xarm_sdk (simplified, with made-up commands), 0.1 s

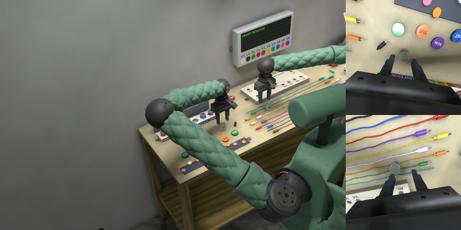R 573 -385 77, 0 1 -100, 27 96 1, 45. L 644 -115 65, 0 0 -100, 26 96 0, 45. Base. Camera -366 1003 1279, 63 -49 -61, -68 -72 -12
right.set_servo_cartesian([573.3, -385.0, 77.4, 179.6, -0.2, 164.6])
right.set_gripper_position(349)
left.set_servo_cartesian([643.9, -114.6, 65.3, 179.8, 0.0, 164.7])
left.set_gripper_position(349)
base.move(0.0, 0.0, 0.0)

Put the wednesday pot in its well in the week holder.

right.set_servo_cartesian([558.0, -402.2, 71.7, 179.9, -0.4, 164.6])
left.set_servo_cartesian([644.1, -114.3, 65.4, 179.9, 0.0, 164.7])
